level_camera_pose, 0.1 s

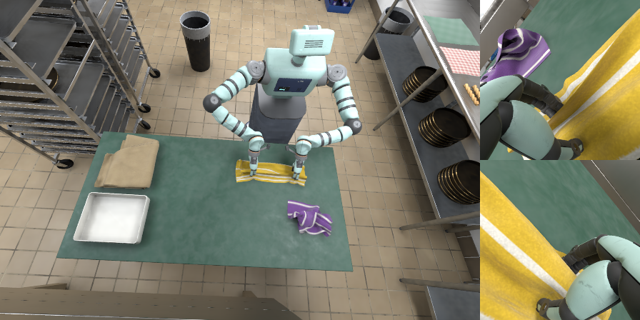R 149 1134 478, 0 100 1, -10 1 -99, 31, tips 13 20 104, 18 62 105, 4 65 104. L 385 1133 465, 1 100 1, 3 -1 100, 34, tips 13 -20 104, 17 -65 105, 4 -68 105. Base. Camera 1147, 6 90 43, 100 -7 0
R537783369500600501490501401031t500500500i500500500m500500500 L596783366501600501503499600034t500500500i500500500m500500500 B500500500

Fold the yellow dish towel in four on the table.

R537784370500600502489502401032t499499501i500500501m500499501 L596784366501600502503498600034t500502501i500501500m500501500
